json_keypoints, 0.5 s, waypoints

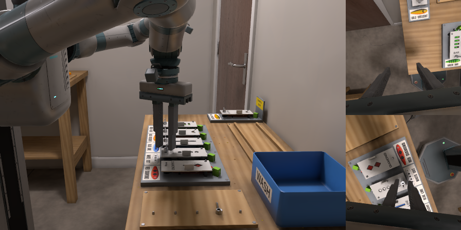R 436 -149 47, 0 0 -100, -86 51 0, 27. L 449 324 135, 0 0 -100, 2 -100 0, 80. Base. Camera 427 -909 350, 4 96 -28, 100 -4 0
{"right": {"points": [436.1, -148.4, 166.9, 456.4, -161.0, 46.9, 415.8, -136.8, 46.8]}, "left": {"points": [449.9, 324.2, 255.0, 450.2, 274.2, 134.9, 448.4, 374.6, 135.0]}, "base": [0.0, 0.0, 0.000]}

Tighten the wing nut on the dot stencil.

{"right": {"points": [408.0, -158.1, 168.9, 429.5, -168.5, 49.0, 386.5, -148.8, 48.9]}, "left": {"points": [449.8, 323.7, 255.1, 450.1, 273.8, 135.0, 448.3, 374.1, 135.2]}, "base": [0.0, 0.1, 0.000]}
